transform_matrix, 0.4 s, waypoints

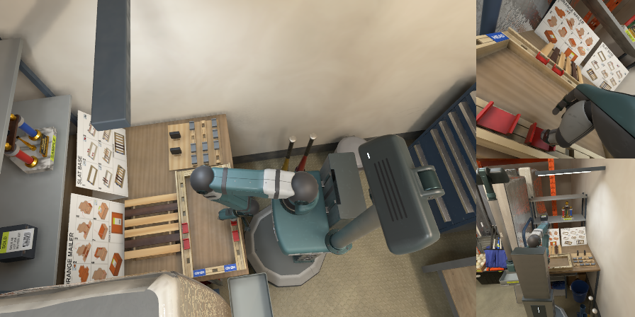R 350 -27 64, 0 0 -100, 99 -15 0, 22, tips 15 21 125, 15 73 125, 7 44 75. Base. Camera 265 345 1640, 1 -41 -91, -100 5 -3
matrix: 0.147 0.989 0.002 0.350 0.989 -0.147 0.001 -0.027 0.001 0.001 -1.000 0.064; gripper: 0.022; thumb: 0.015 0.021 0.125; index: 0.015 0.073 0.125; middle: 0.007 0.044 0.075
base: 0.000 0.000 0.000

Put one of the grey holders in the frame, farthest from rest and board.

matrix: 0.141 0.990 0.022 0.348 0.990 -0.141 -0.004 -0.028 -0.001 0.022 -1.000 0.073; index: 0.015 0.072 0.125
base: 0.000 0.000 0.001
